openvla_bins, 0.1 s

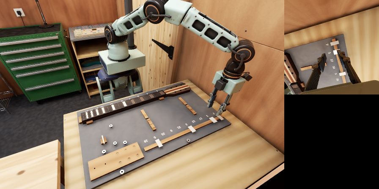R 353 63 670, 0 77 64, 41 59 -70, 46. Base. Camera 561, -1 -77 -64

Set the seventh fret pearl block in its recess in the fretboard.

137 134 131 128 128 128 85 128 128 128
